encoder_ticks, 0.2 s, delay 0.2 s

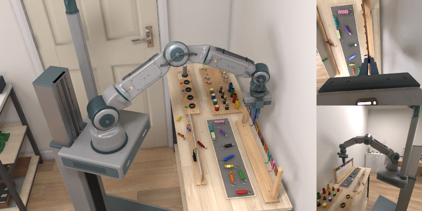R joints -42 56 -32 64 28 67 79, 646 294 203, 0 1 -100, 93 38 1, 6. Torso joints 592. Base. Camera 685 -926 1218, -30 73 -62, 94 32 -7
1568,2681,1687,2775,2371,2812,2949,6,592,0,0,2048

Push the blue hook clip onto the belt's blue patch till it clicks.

1568,2682,1687,2774,2370,2815,2950,16,592,0,0,2048
